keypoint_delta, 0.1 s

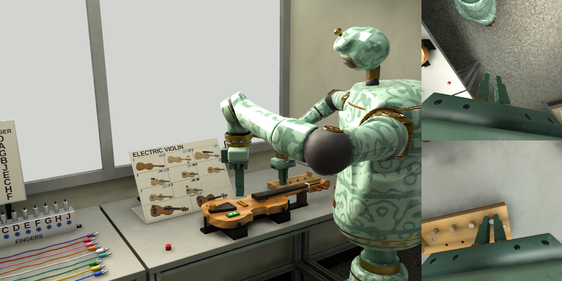R 317 639 1798, 1 100 0, -88 1 -48, 10. L 63 370 991, 1 100 0, -12 0 -99, 13. Base. Camera 684, -1 23 97, 100 3 0

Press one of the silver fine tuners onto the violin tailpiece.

R500484500491501496508501505 L500500500 B500500500
